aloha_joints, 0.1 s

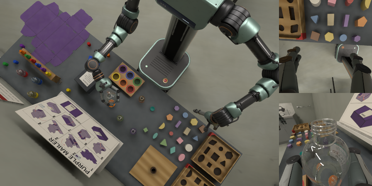R joints 28 -4 70 63 -72 15, 641 0 204, 32 89 -33, 94 -35 -1, 22, tips 0 -22 143, 12 15 144, -12 20 145. L joints -13 71 109 68 -83 108, 385 467 155, 0 0 -100, 0 -100 0, 126, tips 0 75 145, 12 -74 147, -12 -74 147. Torso joints 843. Base. Camera 660 191 1303, -13 -10 -99, -62 78 0
[-0.230, 1.248, 1.899, 1.194, -1.454, 1.883, 1.00, 0.000, 0.075, 0.145, 0.012, -0.074, 0.147, -0.012, -0.074, 0.147, 0.482, -0.077, 1.220, 1.096, -1.264, 0.263, 0.18, 0.000, -0.022, 0.143, 0.012, 0.015, 0.144, -0.012, 0.020, 0.145, 0.843, 0.000, 0.000, 0.000]

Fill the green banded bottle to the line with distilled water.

[-0.248, 1.269, 1.893, 1.212, -1.426, 1.881, 1.00, 0.000, 0.075, 0.145, 0.012, -0.074, 0.147, -0.012, -0.074, 0.147, 0.477, -0.085, 1.233, 1.080, -1.266, 0.272, 0.06, 0.000, -0.006, 0.138, 0.012, 0.005, 0.141, -0.012, 0.009, 0.141, 0.843, 0.002, -0.013, -0.001]
